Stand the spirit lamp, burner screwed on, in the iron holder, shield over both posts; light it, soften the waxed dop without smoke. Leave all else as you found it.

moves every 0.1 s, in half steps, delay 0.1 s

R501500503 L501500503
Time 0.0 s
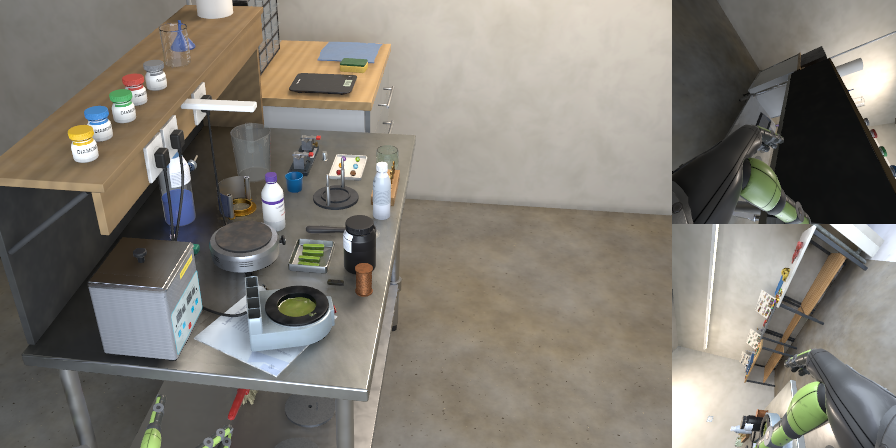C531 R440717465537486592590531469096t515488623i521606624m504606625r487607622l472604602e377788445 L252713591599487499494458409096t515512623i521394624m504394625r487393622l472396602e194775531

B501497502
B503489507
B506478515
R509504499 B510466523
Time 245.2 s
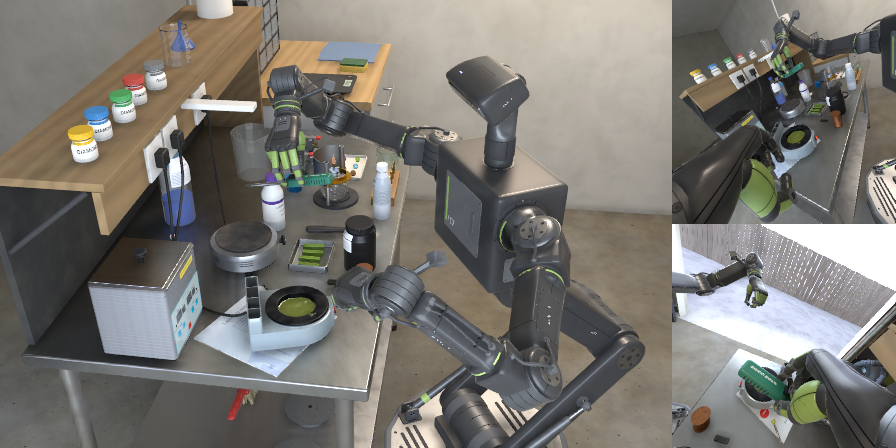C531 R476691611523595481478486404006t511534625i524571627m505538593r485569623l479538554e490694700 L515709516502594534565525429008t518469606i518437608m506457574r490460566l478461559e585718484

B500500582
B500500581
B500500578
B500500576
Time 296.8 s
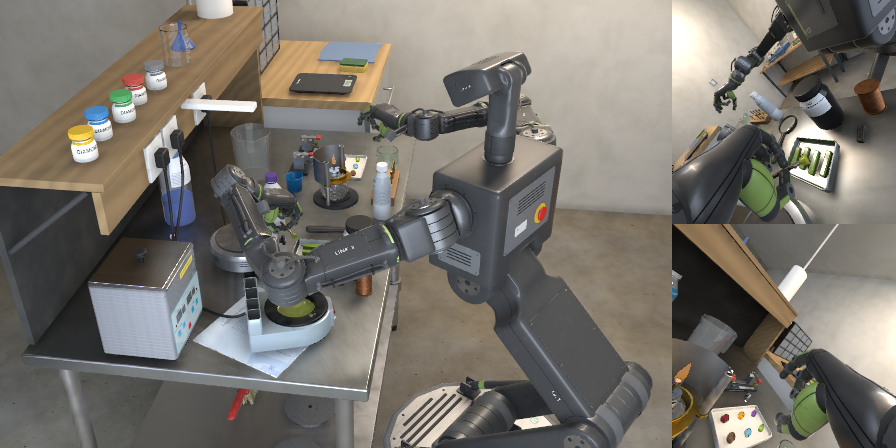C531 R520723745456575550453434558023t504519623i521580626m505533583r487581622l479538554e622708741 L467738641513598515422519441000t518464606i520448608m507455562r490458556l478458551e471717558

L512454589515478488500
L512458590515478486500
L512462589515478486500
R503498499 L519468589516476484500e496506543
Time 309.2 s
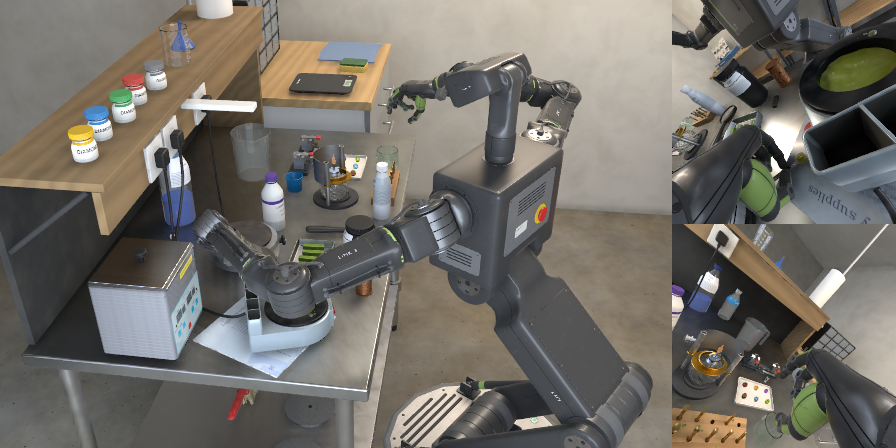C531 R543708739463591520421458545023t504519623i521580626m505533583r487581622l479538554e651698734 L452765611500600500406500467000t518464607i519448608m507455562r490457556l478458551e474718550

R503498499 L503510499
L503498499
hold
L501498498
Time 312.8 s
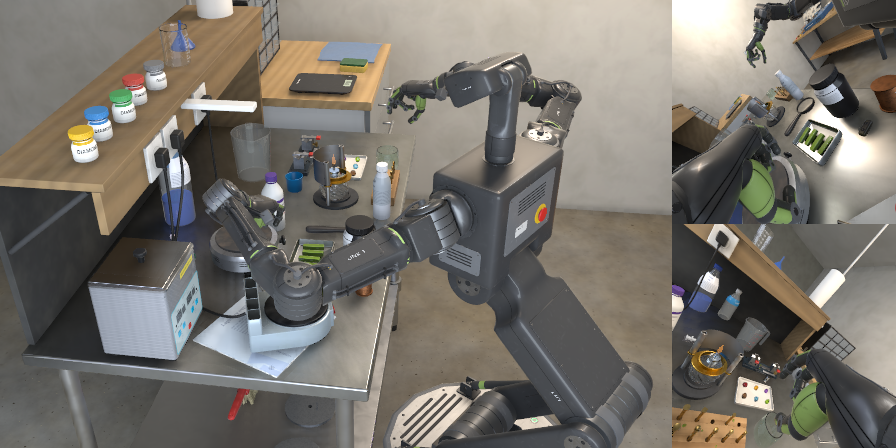C531 R543708739463591520421458544023t504519623i521580626m505533583r487581622l479538554e651698734 L456734627504598521448520417030t516484607i516422608m507457574r490459566l478461560e478711539

L507458528512464496500
L510458527511464493500
L510456527511464493500
L508458526512464496500
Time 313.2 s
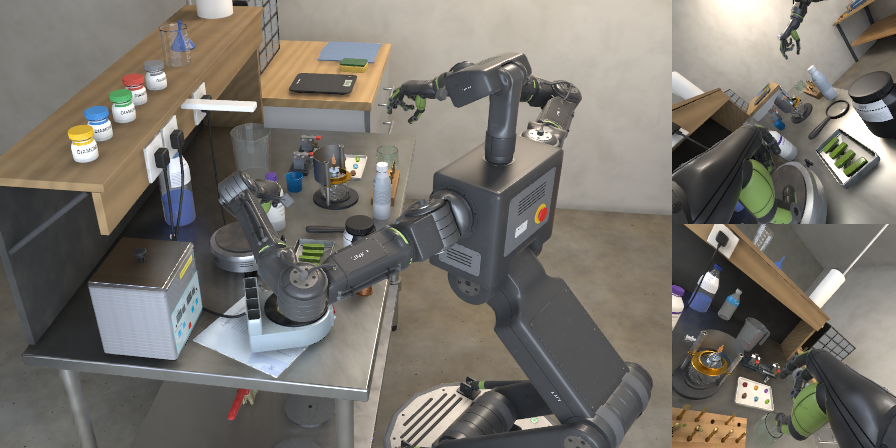C531 R543708739463591520421458544023t504519623i521580626m505533583r487581622l479538554e651698734 L457725633501595530473529408030t516484607i516422608m507457574r490459566l478461560e481708535

L507458528512464496500
L509458528511464493500
L509458528511464493500
L510458527511464493500
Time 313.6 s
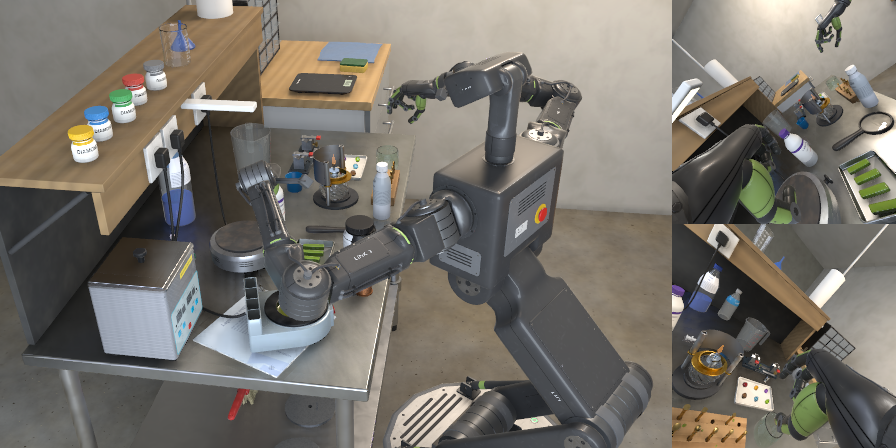C531 R543708739463591520421458544023t504519623i521580626m505533583r487581622l479538554e651698734 L459716640496593537500537407030t516484607i516422608m507457574r490459566l478461560e482706533

L510460527511464493500e494490506
L508470522509474497500
L503484509504488499500
R500498500
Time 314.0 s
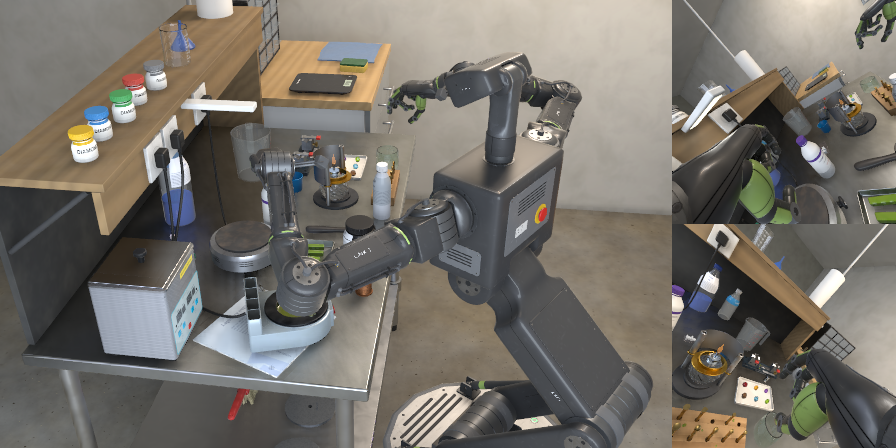C531 R543708739463591520421458545023t504519623i521580626m505533583r487581622l479538554e651698734 L460709645490590542521543412030t516484607i516422608m507457574r490459566l478461560e481704534

L500498500
hold
hold
hold
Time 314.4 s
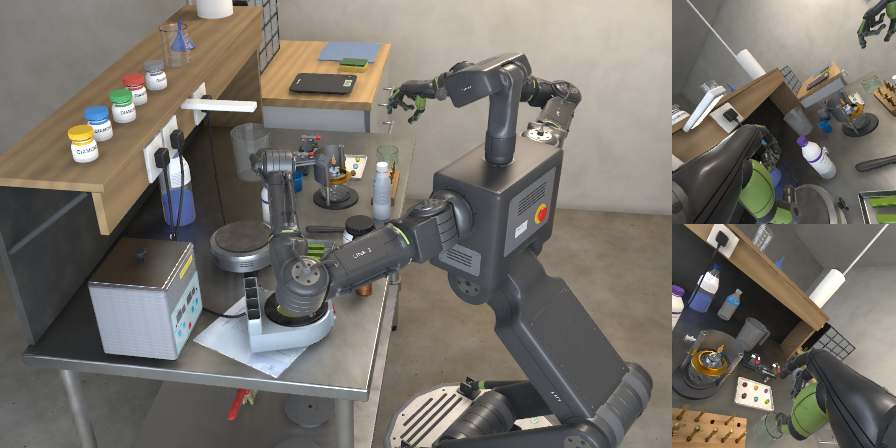C531 R543708739463591520421458544023t504519623i521580626m505533583r487581622l479538554e651698734 L460709645490591541521542412030t516484607i516422608m507457574r490459566l478461560e480704535

hold
hold
hold
hold
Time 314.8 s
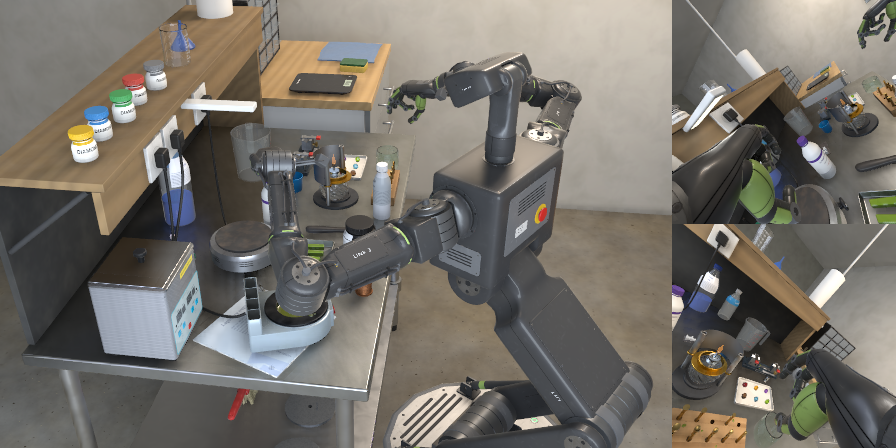C531 R543708739463591520421458544023t504519623i521580626m505533583r487581622l479538554e651698734 L460709645490591541521542412030t516484607i516422608m507457574r490459566l478461560e480704535

hold
hold
hold
hold
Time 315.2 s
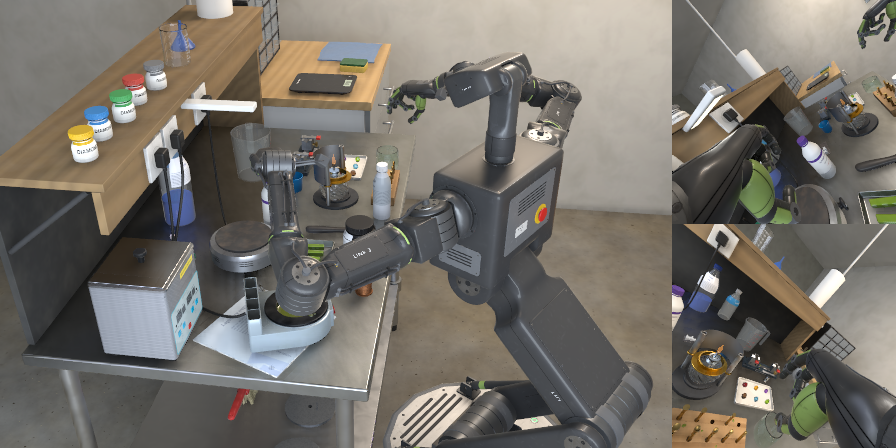C531 R543708739463591520421458544023t504519623i521580626m505533583r487581622l479538554e651698734 L460709645490591541521542412030t516484607i516422608m507457574r490459566l478461560e480704535

hold
hold
hold
hold
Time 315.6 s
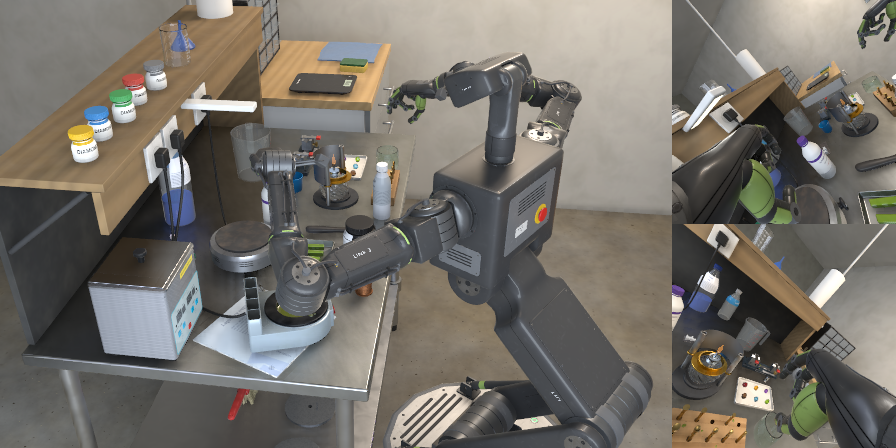C531 R543708739463591520421458544023t504519623i521580626m505533583r487581622l479538554e651698734 L460709645490591541521542412030t516484607i516422608m507457574r490459566l478461560e480704535

done
